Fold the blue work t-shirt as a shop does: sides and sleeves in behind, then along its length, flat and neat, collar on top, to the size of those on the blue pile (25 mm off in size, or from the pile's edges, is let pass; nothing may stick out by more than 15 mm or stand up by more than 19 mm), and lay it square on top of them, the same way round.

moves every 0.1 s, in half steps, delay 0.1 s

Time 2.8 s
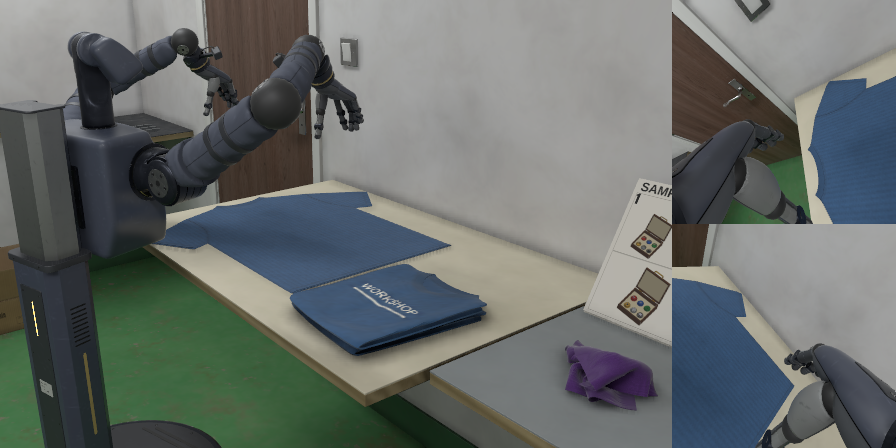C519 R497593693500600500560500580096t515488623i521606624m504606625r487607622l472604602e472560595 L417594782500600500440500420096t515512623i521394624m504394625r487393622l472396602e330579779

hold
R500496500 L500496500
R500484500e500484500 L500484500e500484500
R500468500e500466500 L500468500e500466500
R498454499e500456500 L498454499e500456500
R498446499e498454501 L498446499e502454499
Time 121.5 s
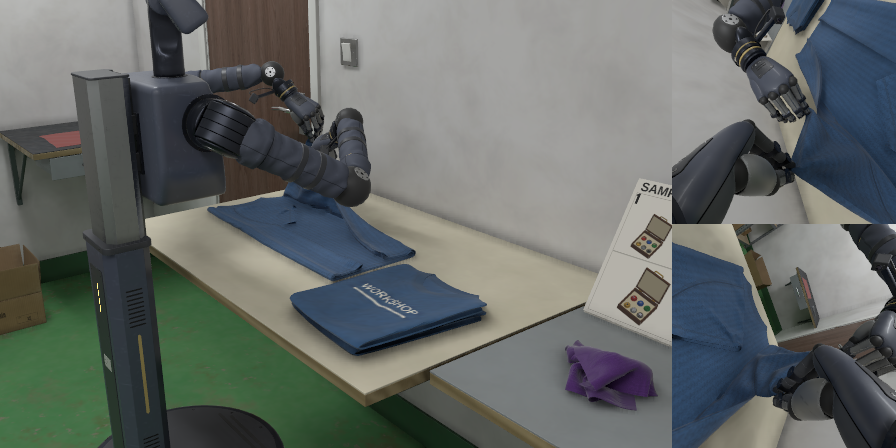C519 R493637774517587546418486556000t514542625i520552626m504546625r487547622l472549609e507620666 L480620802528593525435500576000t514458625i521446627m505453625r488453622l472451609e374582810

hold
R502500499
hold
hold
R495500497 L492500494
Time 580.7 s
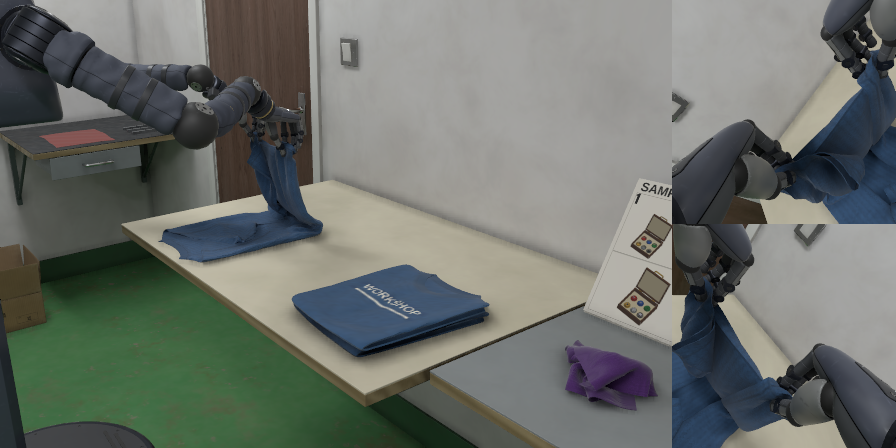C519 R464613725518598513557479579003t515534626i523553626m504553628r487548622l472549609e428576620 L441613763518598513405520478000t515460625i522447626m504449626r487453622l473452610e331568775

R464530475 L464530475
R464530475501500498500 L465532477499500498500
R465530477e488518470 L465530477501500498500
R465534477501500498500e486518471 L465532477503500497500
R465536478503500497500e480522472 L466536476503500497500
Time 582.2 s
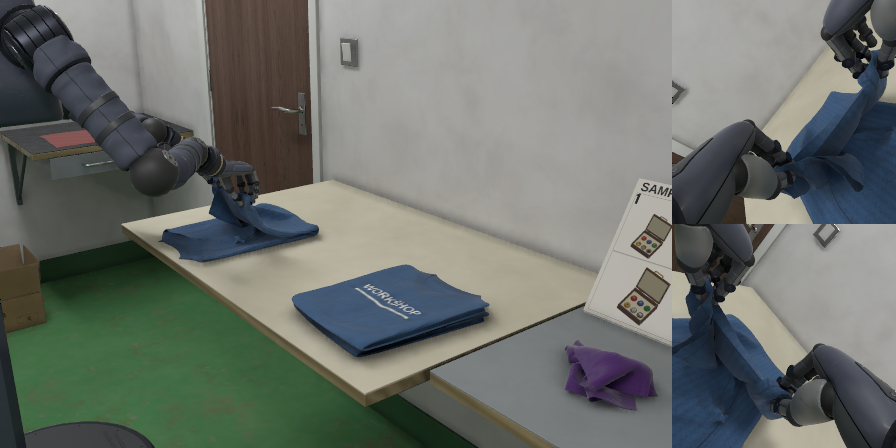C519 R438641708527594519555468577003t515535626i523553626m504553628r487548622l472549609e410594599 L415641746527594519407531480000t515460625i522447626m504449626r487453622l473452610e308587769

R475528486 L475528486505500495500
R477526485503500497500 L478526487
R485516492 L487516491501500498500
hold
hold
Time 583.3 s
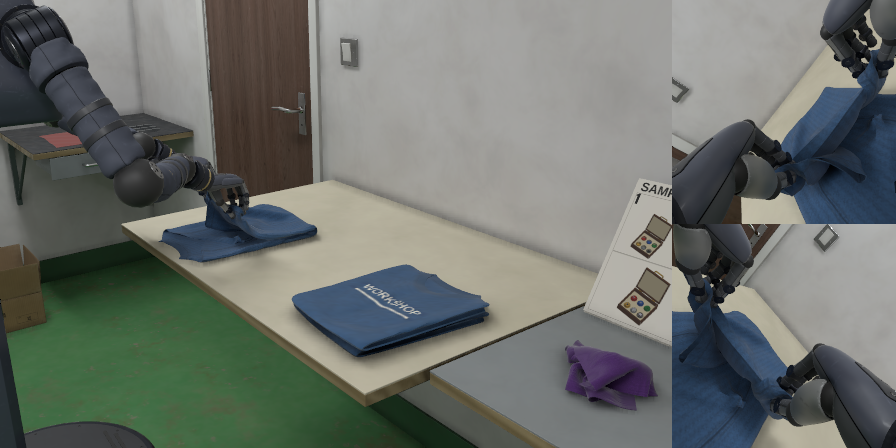C519 R433646705530593522554465576003t515535626i523553626m504553628r487548622l472549609e404597596 L410646743530593521408534481000t515460625i522447626m504449626r487453622l473452610e304590766

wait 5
R492500494501500498500e498500494 L490500494502500499500
R484500488503500495500e492502486 L483500490503498497500
R480500487503500495500 L480500487503498495500
R480500487503500495500 L480500487503500495500
R480500489503500495500 L480502489503500497500
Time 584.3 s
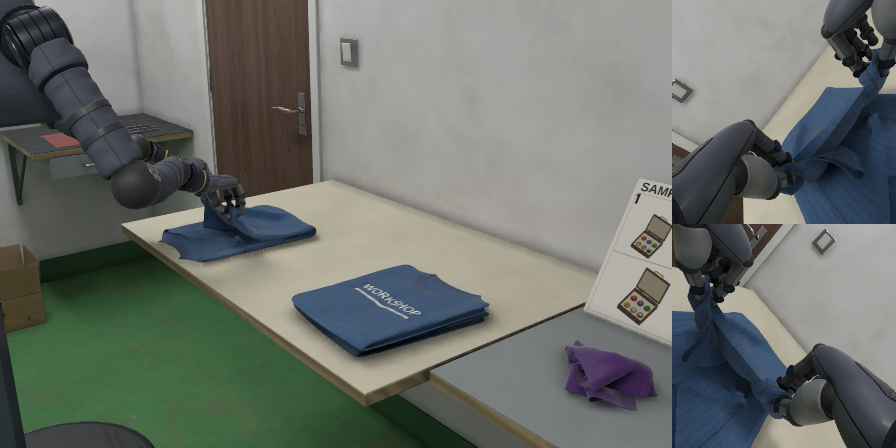C519 R430646703532592523553462576003t515535626i523553626m504553628r487548622l472549609e402598593 L407646741533592523409537481000t515460625i522447626m504449626r487453622l473452610e300592765

R480502489503500495500 L480504489503500497500
R483504490503500495500 L483506490503500497500
R483506490503500495500 L483508490503500497500
R483510490503500497500 L483510490503500497500e488504495
R483516490503500497500 L481516491503500495500e488504495
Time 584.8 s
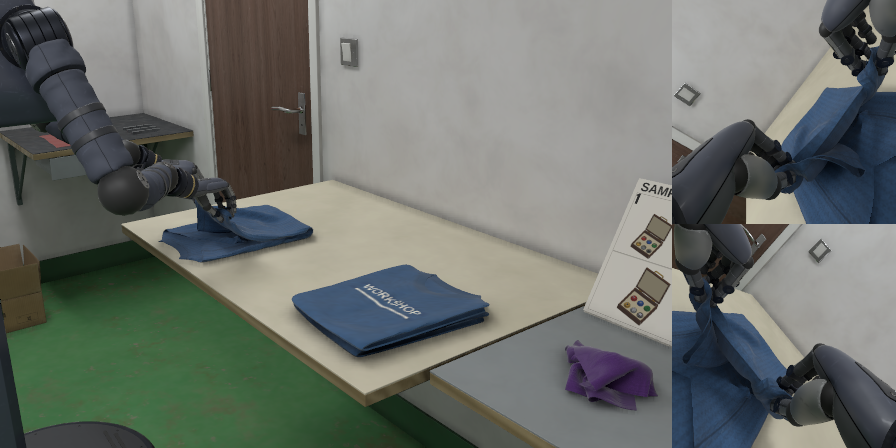C519 R425647700536590526551458575003t515535626i523553626m504553628r487548622l472549609e397599589 L402647738535590526410540482000t515460625i522447626m504449626r487453622l473452610e296594763

R485520492503500495500 L483520492
R486520494 L485520492501500498500
R490512494 L490512494
R497504497502500499500 L498504499
hold
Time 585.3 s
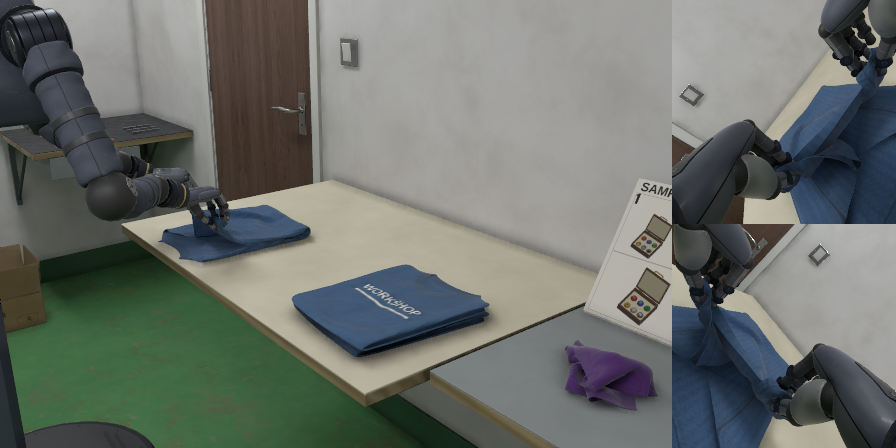C519 R422651698539588527550455574003t515535626i523553626m504553628r487548622l472549609e392601588 L398651736538588527412543483000t515460625i522447626m504449626r487453622l473452610e294595762

hold
hold
hold
hold
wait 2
R495506495503500495500 L491508496503500495500
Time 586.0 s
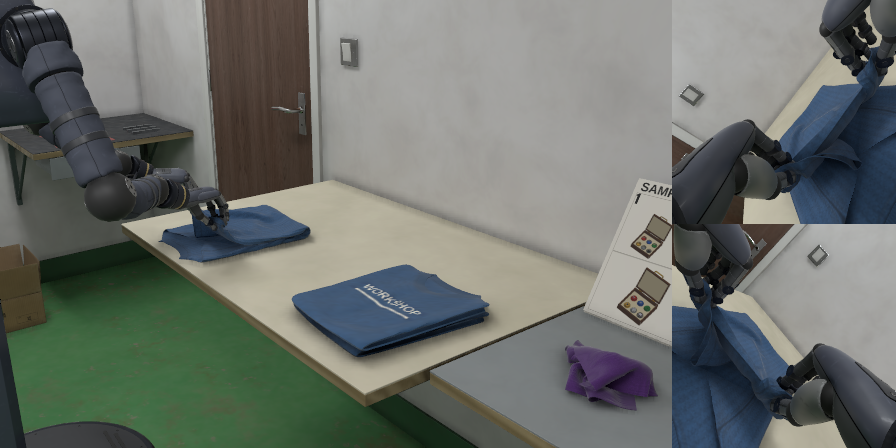C519 R422651698539588528550455574003t515535626i523553626m504553628r487548622l472549609e392601588 L399651736538589527411543483000t515460625i522447626m504449626r487453622l473452610e294595762

R488514493506500492500 L483514490506500490500
R483518492506500490500 L480516487508500490500
R483516492506500490500 L480516489508500490500
R487518491508500490500 L485518492508500490500
R490518492508500490500 L487518491508500490500
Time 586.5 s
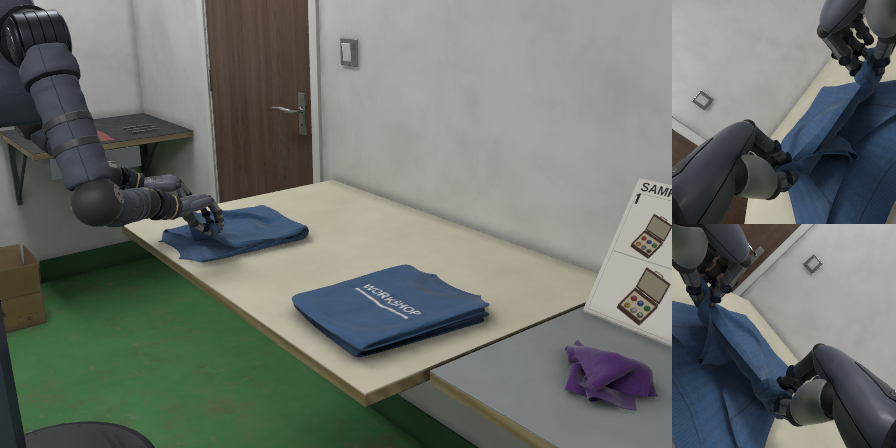C519 R419656696546583532546446571003t515535626i523553626m504553628r487548622l472549609e385604586 L394655734546583533416552486000t515460625i522447626m504449626r487453622l473452610e289598757

R490518494506500492500 L488520493508500490500
R491518496506500492500 L488518495508500490500
R491518496508500490500 L488518493506500492500
R490520494508500490500 L490520492506500492500
R493520496506500492500 L490520494506500492500
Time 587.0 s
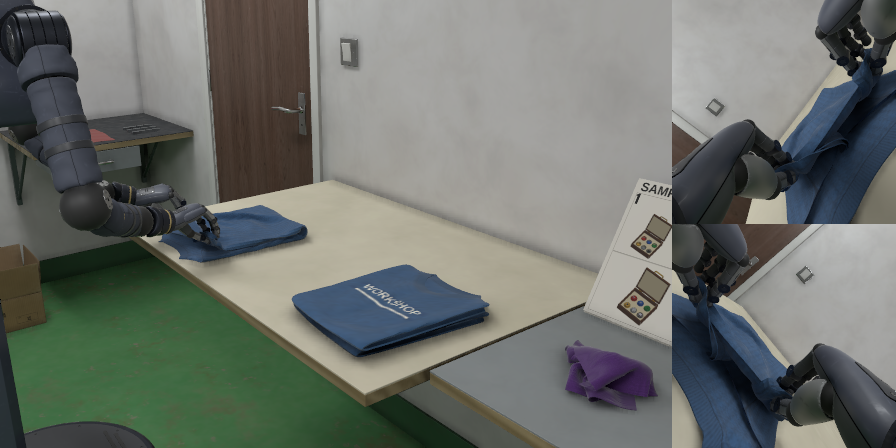C519 R416661695553576538541438567003t515535626i523553626m504553628r487548622l472549609e380605587 L392661732553576538421561490000t515460625i522447626m504449626r487453622l473452610e288601752

R495518497506500492500 L491520496506500490500
R495518497506500490500 L493520498506500490500
R495518497506500490500 L495518497506500492500
R498512499
L499502498502500499500
